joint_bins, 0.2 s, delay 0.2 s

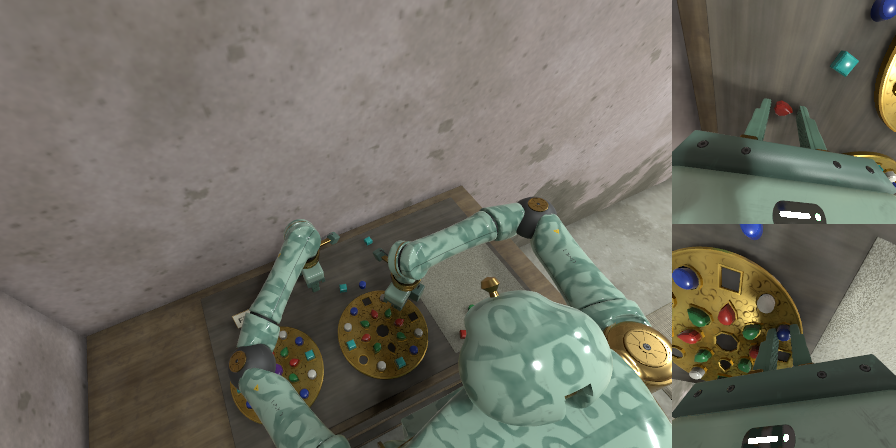R joints 102 20 -93 109 118 -105 92, 452 -32 42, 0 1 -100, 51 -86 -1, 18. L joints 86 24 -66 77 112 -125 1, 613 153 31, 0 0 -100, -100 0 0, 37. Torso joints 191. Base. Camera 130 231 928, 57 -19 -80, -40 -91 -6

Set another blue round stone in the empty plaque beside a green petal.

128 128 128 128 128 128 128 77 128 129 128 130 127 128 129 0 128 128 128 128
